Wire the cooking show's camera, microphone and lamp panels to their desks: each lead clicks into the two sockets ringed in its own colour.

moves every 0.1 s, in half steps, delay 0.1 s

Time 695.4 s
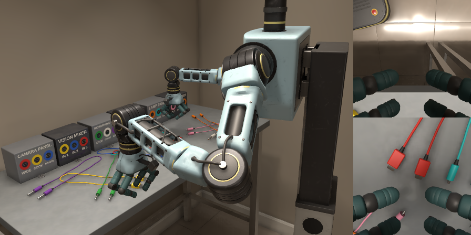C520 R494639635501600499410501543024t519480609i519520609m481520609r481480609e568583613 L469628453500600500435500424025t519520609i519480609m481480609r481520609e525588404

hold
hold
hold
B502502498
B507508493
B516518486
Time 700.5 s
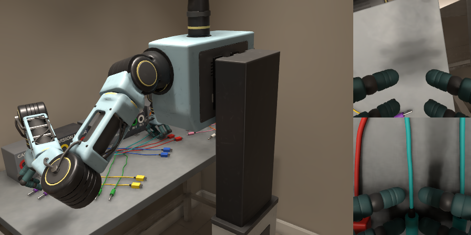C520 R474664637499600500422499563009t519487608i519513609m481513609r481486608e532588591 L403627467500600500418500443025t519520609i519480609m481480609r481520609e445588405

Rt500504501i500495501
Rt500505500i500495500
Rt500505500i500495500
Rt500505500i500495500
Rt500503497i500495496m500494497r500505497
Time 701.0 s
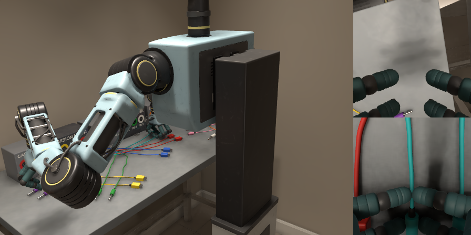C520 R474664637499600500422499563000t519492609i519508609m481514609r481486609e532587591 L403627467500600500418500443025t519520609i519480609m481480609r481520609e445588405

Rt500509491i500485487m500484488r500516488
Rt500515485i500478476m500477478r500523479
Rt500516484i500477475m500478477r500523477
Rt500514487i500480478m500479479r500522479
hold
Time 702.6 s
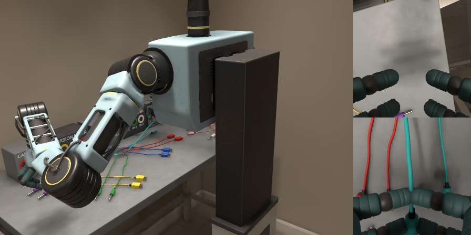C520 R474641631499600501429499570000t519495607i519505607m481511607r481488607e543586595 L403627467500600500418500443025t519520609i519480609m481480609r481520609e446588405

R518428381498568498500e537514492
R520458361498578500500e539512493
R522480346498586500500e542500501
R523494338498592500500e537492506
R523502338496592498500e525492505
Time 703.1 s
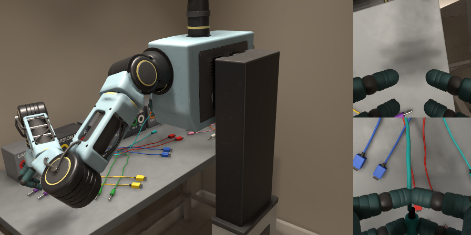C520 R477626608499600502467498595000t519495607i519505607m481511607r481488607e552588595 L403628467500600500418500443025t519520609i519480609m481480609r481520609e445588405

R524512342496590498500e512498501
R521530356496580498500e503508494
R519550373496570500500e502526480
R516574395496558500500e502538468
R512592414498548500500
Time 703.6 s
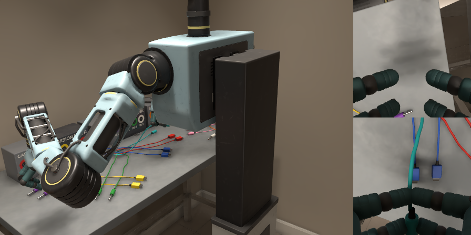C520 R481630578500600501526499597000t519495607i519504607m481511607r481488607e555588594 L403627467500600500418500443025t519520609i519480609m481480609r481520609e445588405

R510604430498540500500
R509606441498534500500
R509602455498526502500
R506594467500518502500
R506578483
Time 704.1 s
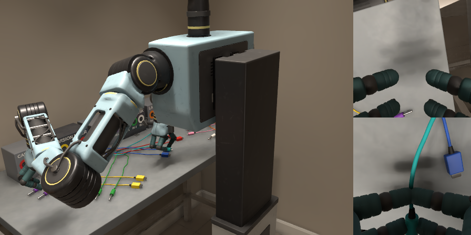C520 R483650563500600500552500585000t519495607i519504607m481511607r481488607e556597586 L403627467500600500418500443025t519520609i519480609m481480609r481520609e445588405

R503560492
R504540498
R502524500
hold
hold
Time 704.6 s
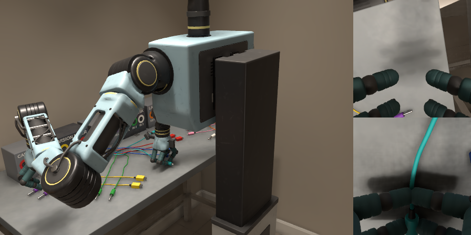C520 R483662561500600500556500583000t519495607i519504607m481511607r481488607e557600582 L403627467500600500418500443025t519520609i519480609m481480609r481520609e445588405

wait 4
R504500502
hold
hold
hold
R502498502i500481479m500479480r500521480
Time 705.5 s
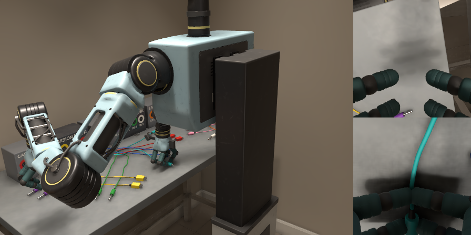C520 R483663561500600500556500583000t519495607i519504607m481511607r481488607e557600582 L403627467500600500418500443025t519520609i519480609m481480609r481520609e445588405

R504496502t500506495i500488489m500486489r500515489
Rt500489504i500507503m500503502r500498502
Rt500478507i500524507m500518507r500483507
Rt500477507i500528507m500521507r500480507
Rt500480504i500525505m500520505r500480505
Rt500491501i500512502m500509502r500491502
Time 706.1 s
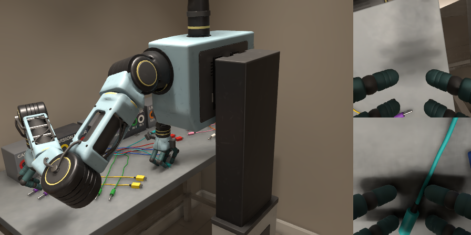C520 R484662562500600500556500583033t519475614i519524613m481525613r481475613e557600582 L403627467500600500418500443025t519520609i519480609m481480609r481520609e445588405

R502500500m500504501r500496501
R502496500t500499500
R502490500
R502484500t500499500i500501500m500501500
R502482500t500499500i500500499m500500499r500500499
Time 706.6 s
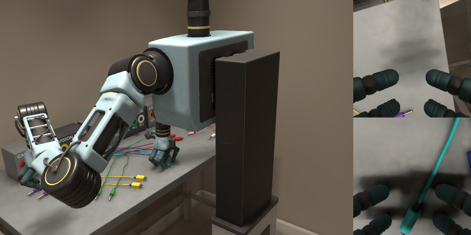C520 R484661562500600500556500583045t519470614i519531615m481531615r481469615e557600582 L403628467500600500418500443025t519520609i519480609m481480609r481520609e445588405

R502480500t500500501r500501500
R502482500t500500501
R502480500t500501500
R502480500t500500499
R502478500i500501501
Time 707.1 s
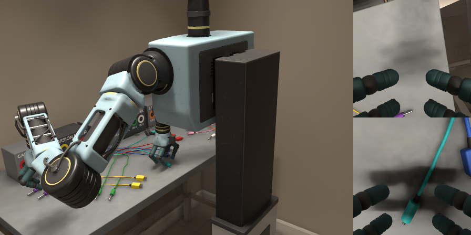C520 R484658562500600500556500583044t519470615i519530614m481530614r481470615e557599583 L403628467500600500418500443025t519520609i519480609m481480609r481520609e445588405

R502476500
R502468500m500501500
R502462500t500504496i500496496m500496496r500504496
R502460500t500509495i500491494m500491495r500509494
R502462500t500509496i500491495
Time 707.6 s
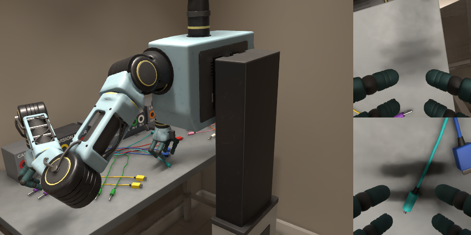C520 R484652562500600500556500583041t519472612i519529613m481528612r481472613e557599584 L403627467500600500418500443025t519520609i519480609m481480609r481520609e445588405

R502458500t500500499i500499500m500499500r500500499
R502452500t500506496i500491495m500491495r500508495
R502444500t500501499i500498499m500499499r500501499
R502444500t500507497i500490495m500491495r500510495
R502450500t500509495i500488492m500488492r500513492
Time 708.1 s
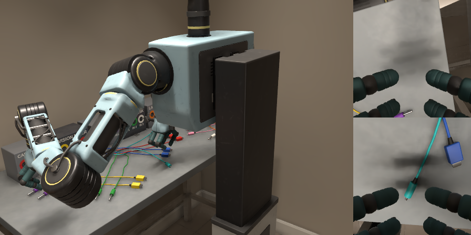C520 R484642562500600500556500583023t519480608i519520608m481519608r481480608e556597585 L403628467500600500418500443025t519520609i519480609m481480609r481520609e445588405

R502462500t500501500i500497499m500497499r500503499
R502476500t500497502i500505503m500504503r500496503
R502486500
Rm500506504r500494504
hold
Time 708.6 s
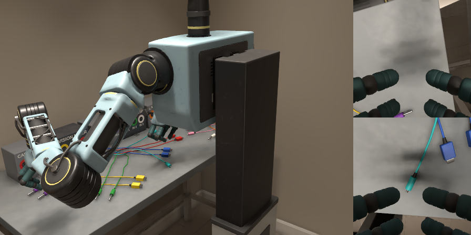C520 R484636562500600500556500583022t519481608i519519608m481518608r481482608e555597586 L403628467500600500418500443025t519520609i519480609m481480609r481520609e445588405

hold
hold
R507500505500488500500 L514500512500510500500t500502500i500498500m500498500r500502500e487486495
R514498512500474500500 L528502529500522500500e473470491
R525494525500446500500 L553506556500544500500e451454496
R535492538500422500500 L576508580500564500500e444468517
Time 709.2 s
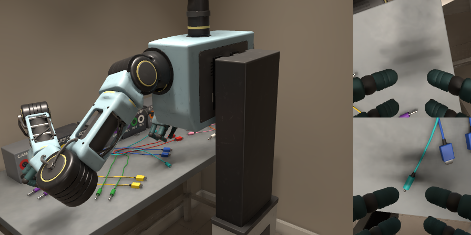C520 R485636563500600500549500587024t519480609i519520609m481520609r481480609e555596587 L405628469500600500414500448028t519522609i519478609m481478609r481522609e444586404

R544490551500398500500 L597512601500582500500e447502547
R551488558500384500500 L610514616500592500500e459538577
R554488562498378500500 L618514625502598500500e459550599
R554488562498374500500 L620514629502600500500e460550618
R554486562500374500500 L620514629502602498500e457540630
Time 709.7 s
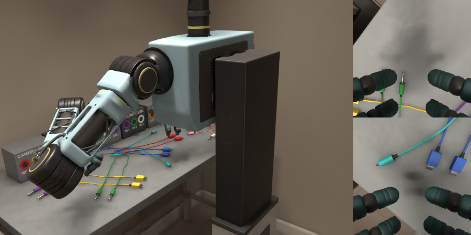C520 R493634573500600500478500598024t519480609i519520609m481520609r481480609e565584595 L425631491500600499400500503029t519522609i519478609m481478609r481522609e434587414

R553486560500372500500 L620514629502602498500e458528642
R553486560500372500500 L618514627502604498500e466518651
R553486560500372500500 L618514627502602500500e474510658
R551486560500374500500 L618514625502602500500
R553486560500374500500 L618514627502602500500
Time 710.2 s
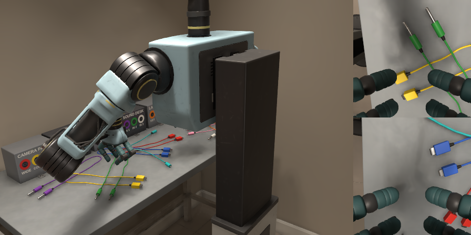C520 R504631586500600500410500544024t519480609i519520609m481520609r481480609e578568600 L448634517500600499426501567029t519522609i519478609m481478609r481522609e427593442

R553486560500372500500 L620514627502602500500
R553486560500372500500 L618514625502602500500
R551486558502372500500 L613512620504598500500
R551486558502374500500 L604510609504590498500
R549488555502380500500 L583508587504572498500e541462604
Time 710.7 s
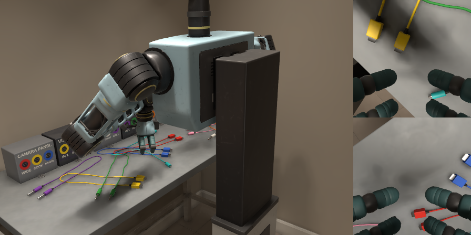C520 R514629599500600499409499458024t519480609i519520609m481520609r481480609e587553598 L471638542499600498486502599029t519522609i519478609m481478609r481522609e432593475

R544488549500390500500 L560504561504552500500e529466577
R535490538500412500500 L534502534504530500500
R525492527500436500500
R514494512502462500500
L502498500
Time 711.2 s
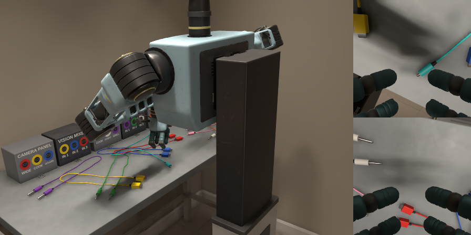C520 R522627608500600499453499411024t519480609i519520609m481520609r481480609e592544596 L481639553500600500516500599029t519522609i519478609m481478609r481522609e438588489

R502498500
L502498498500500500500
hold
hold
hold
hold
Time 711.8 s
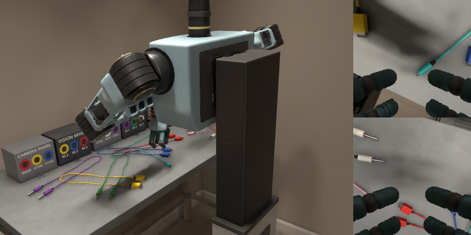C520 R522627608500600500458500409024t519480609i519520609m481520609r481480609e592543595 L481639553500600500516500599029t519522609i519478609m481478609r481522609e438588489

R499498494 L498500496
R499498494
R499498494
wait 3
B503497500
B510490500
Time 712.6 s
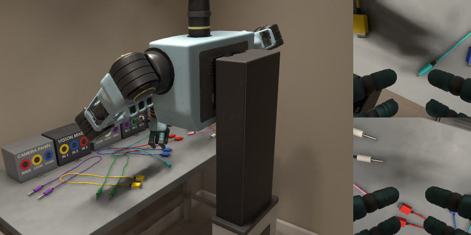C520 R522627608500600500458500409024t519480609i519520609m481520609r481480609e592543595 L481639553500600500516500599029t519522609i519478609m481478609r481522609e438588489

B521479500
B531468500
B538460500
B542457500
B542458500
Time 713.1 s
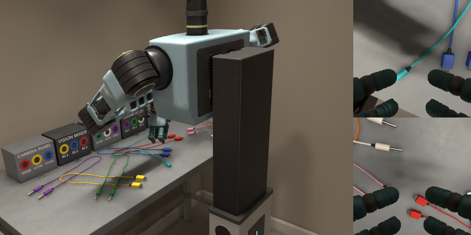C520 R521626624500600500458500409024t519480609i519520609m481520609r481480609e591543612 L479639568500600500516500599029t519522609i519478609m481478609r481522609e437588506

B537462500
B529470500
B519480500
B509492500
hold
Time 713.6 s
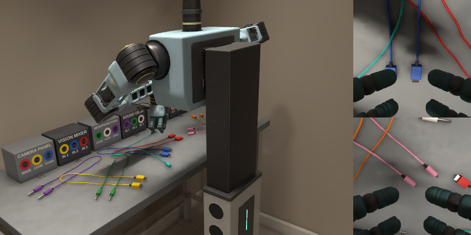C520 R519627650500600499458500409024t519480609i519520609m481520609r481480609e589543636 L477639595500600499516501599029t519522609i519478609m481478609r481522609e434588530

hold
hold
hold
hold
hold
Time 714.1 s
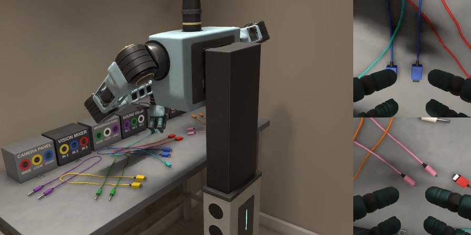C520 R519626649500600500458500409024t519480609i519520609m481520609r481480609e589543637 L477639594500600500516500599029t519522609i519478609m481478609r481522609e434588531

hold
hold
L502514496500502500500
L504532500500504500500
L508560503500506500500
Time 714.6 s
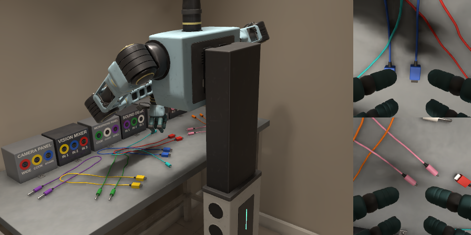C520 R519627649500600500458500409024t519480609i519520609m481520609r481480609e589543637 L477639594500600500516500599029t519522609i519478609m481478609r481522609e434588531

L511580505502506500500
L510592501502506500500
L506592499
L504580498
L500564498
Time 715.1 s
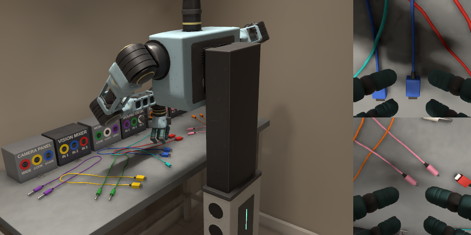C520 R519627650500600500458500409024t519480609i519520609m481520609r481480609e589543637 L479654595500600500520501598029t519522609i519478609m481478609r481522609e438591531

L502544498
L500526498
hold
L500504496
L500504496
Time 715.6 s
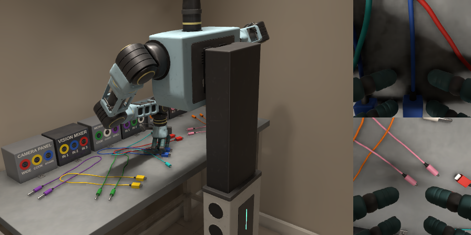C520 R519627650500600500458500409024t519480609i519520609m481520609r481480609e589543637 L479663595500600500520500598029t519522609i519478609m481478608r481522609e441593530

Lm500499501
Lm500499502
hold
Lt500495500i500505500m500503501r500495500
hold
Lm500504501
Lt500495500i500505500m500503501r500495500
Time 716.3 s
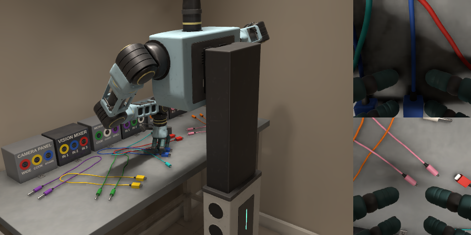C520 R519627649500600500458500409024t519480609i519520609m481520609r481480609e589543637 L479663595500600500520500598022t519519609i519480609m481480607r481520609e441593530

Lt500495500i500505500m500503502r500495500
Lm500498502r500500501
Lt500495500i500505500r500501500
Lt500495501i500505501
hold
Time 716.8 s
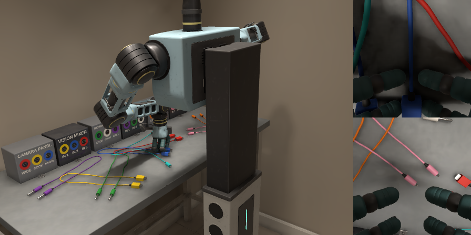C520 R519627649500600500458500409024t519480609i519520609m481520609r481480609e589543637 L479663595500600500520500598010t519513609i519487609m481482608r481517609e441593530

Lt500495500i500505500
Lt500495500i500505500
Lt500495500i500505500
Li500503500
Lt500493494i500511492m500510495r500489494
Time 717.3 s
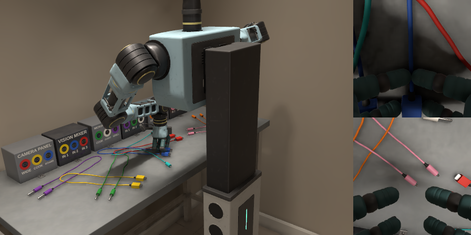C520 R519627649500600500458500409024t519480609i519520609m481520609r481480609e589543637 L479663595500600500520500598000t519507610i519491610m481481608r481518609e441593530

Lt500487487i500519481m500519486r500480484
Lt500483482i500524472m500524478r500475476
Lt500485484i500522475m500522481r500477477
Lt500486486i500521478m500521482r500477478
Lt500486487
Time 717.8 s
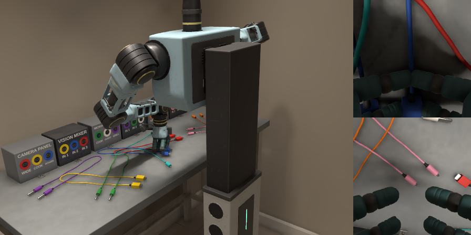C520 R519627650500600500458500409024t519480609i519520609m481520609r481480609e589543637 L479664595500600500520500598000t519504607i519495607m481485606r481515608e441594530

hold
hold
L500492496
L500482496
L495460495500494500500
L489440491500486500500
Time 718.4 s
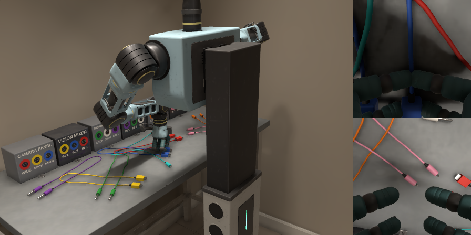C520 R519627650500600500458500409024t519480609i519520609m481520609r481480609e589543637 L479663595500600500520500598000t519504607i519495607m481485606r481515608e441593530

L470418481500466500500
L448406470500442500500
L423404459500414500500
L405412449500394500500
L392434442498380500500e456510421
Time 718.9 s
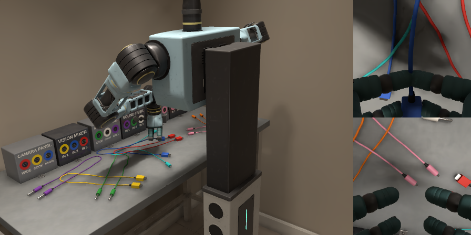C520 R519627650500600500458500409024t519480609i519520609m481520609r481480609e589543637 L472648592500600501493499600000t519504607i519495607m481485606r481515608e433591525

L388454437498374500500
L386476437498370500500
L388490437498370500500
L388498437498370500500
L388500435498370500500
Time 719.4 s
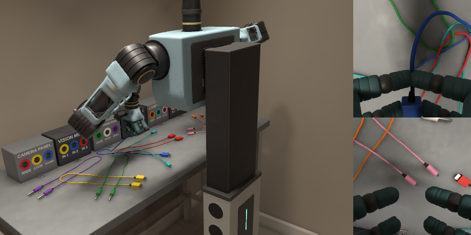C520 R519627649500600500458500409024t519480609i519520609m481520609r481480609e589543637 L450638580500600501420500560000t519504607i519495607m481485606r481515608e425594508

L386500435498370500500
L386500437498372500500
L386502439498374500500
L389504445498378502500e506506449
L396512456500392502500
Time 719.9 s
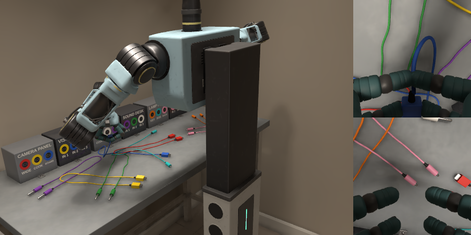C520 R519627649500600500458500409024t519480609i519520609m481520609r481480609e589543637 L427638568501600500404501474000t519504607i519495607m481485606r481515608e424595492

L406522473500412502500
L421536493500440502500
L437544510500466502500
L456542517500484502500
L474532517
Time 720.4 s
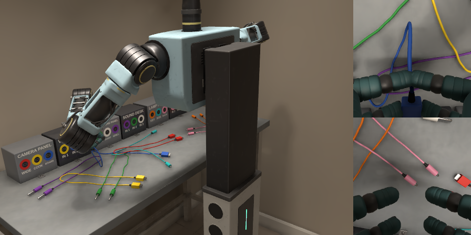C520 R519627649500600500458500409024t519480609i519520609m481520609r481480609e589543637 L409643563500600500434500425000t519504607i519495607m481485606r481515608e425596489

L487520510
hold
L500502500
hold
hold
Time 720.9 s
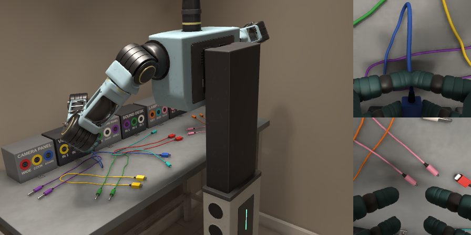C520 R519627649500600500458500409024t519480609i519520609m481520609r481480609e589543637 L405648566500600500436500423000t519504607i519495607m481485606r481515608e425596491

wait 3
L502500500
hold
hold
L500498498
hold
hold
L492500503
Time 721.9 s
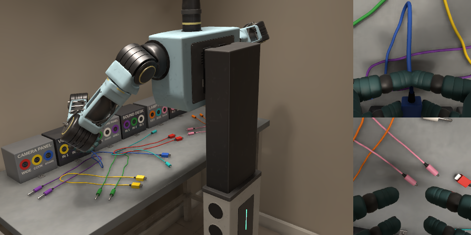C520 R519627649500600500458500409024t519480609i519520609m481520609r481480609e589543637 L405648566500600500436500423000t519504607i519495607m481485606r481515608e425596492

L481500512498500502500
L469502524497500504500
L461500531495500507500
L461500531
L467498526
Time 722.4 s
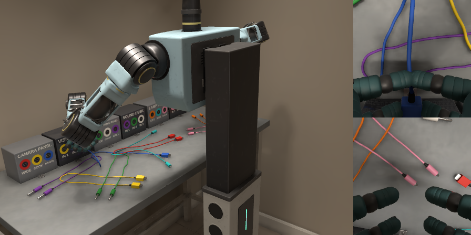C520 R519627649500600500458500409024t519480609i519520609m481520609r481480609e589543637 L400648570498600498436497423000t519504607i519495607m481485606r481515608e424595497

L472498521
L478498519
L480498515
L480500515
hold
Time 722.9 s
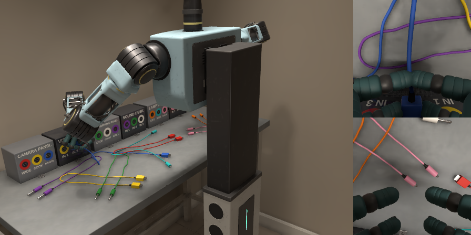C520 R520626649500600500458500409024t519480609i519520609m481520609r481480609e589543637 L396648573497600497436496423000t519504607i519495607m481485606r481515608e423593503

L485502510500500500500
hold
hold
L496500500
L501498494t500487487i500520479r500478479
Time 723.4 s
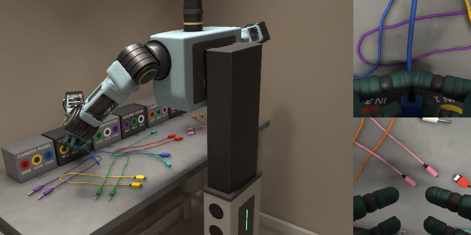C520 R519626649500600500458500409024t519480609i519520609m481520609r481480609e589543637 L395648574496600498436496423000t519504607i519495607m481485606r481515608e423593504

L501498494500500498500t500493492i500514486m500516488r500483485
L502498496t500506499i500498497m500505498r500495496
Lt500515502i500486502m500496503r500505501
Lt500517502i500483502m500494503r500507501
L500500496t500515502i500483502m500494503r500506501
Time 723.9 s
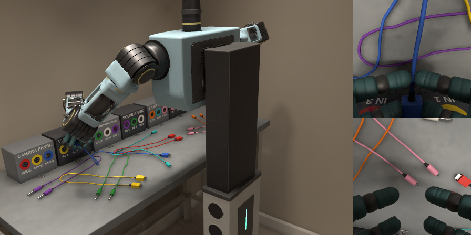C520 R519627650500600500458500409024t519480609i519520609m481520609r481480609e589543637 L396648574496600498436496423008t519513608i519489607m481483607r481517608e423593502

Lt500506501i500492501m500495502
Li500498501m500498501r500501501
L502498498t500498500i500501500
L503490496m500501500r500499500
L507480491i500501500
L518462482502500498500
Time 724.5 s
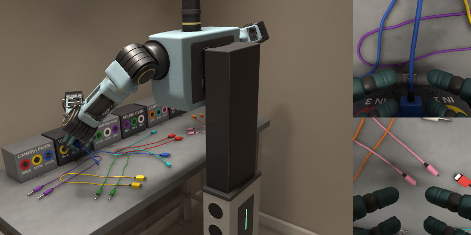C520 R519627649500600500458500409024t519480609i519520609m481520609r481480609e589543637 L396648574497600498436496423027t519521609i519478609m481478609r481521609e423593502

L533446476502504496500
L557442487503522494500
L576448509503546494500t500501500i500499500m500499500r500502500
L594464549501578494500
L607480586500602496500
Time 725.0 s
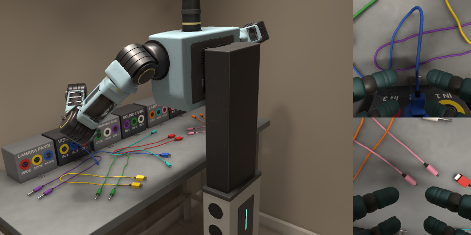C520 R519627649500600500458500409024t519480609i519520609m481520609r481480609e589543637 L403639572499600500429499430026t519521609i519479609m481479609r481521609e422593498

L612490612500620498500t500501500i500499500
L615496621502626500500
L615496621502628500500
L610496616502622500500
L590496594502602500500
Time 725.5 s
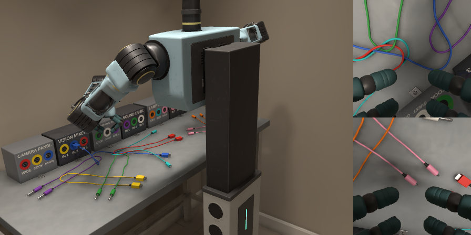C520 R519627650500600500458500409024t519480609i519520609m481520609r481480609e589543637 L425636593500600499400500501029t519523609i519478609m481478609r481523609e425589516

L567496571502576500500
L539498540502544500500
hold
hold
hold
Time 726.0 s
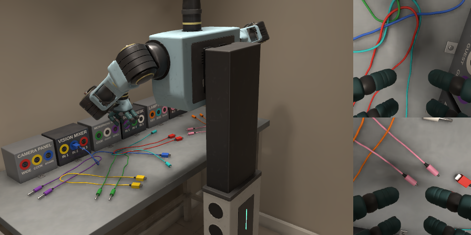C520 R519627650500600500458500409024t519480609i519520609m481520609r481480609e589543637 L438636607500600499413500550029t519523609i519478609m481478609r481523609e431584531

hold
hold
B499499496
B495495483
B489491465
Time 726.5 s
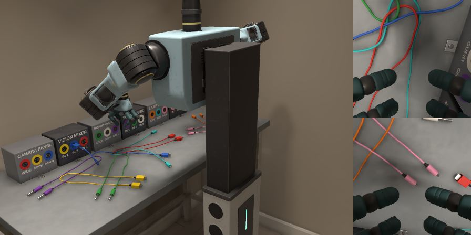C520 R519627650500600500458500409024t519480609i519520609m481520609r481480609e589543637 L439636607500600500414500551029t519523609i519478609m481478609r481523609e431584531

B484486448
B480484437
B478482433
B479483435
B483485444
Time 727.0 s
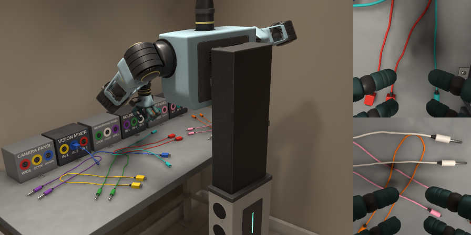C520 R553627648500600500442500419024t519480609i519520609m481520609r481480609e619542622 L466636621500600500424500565029t519523609i519478609m481478609r481523609e444585547

B487489458
B493494476
hold
hold
hold
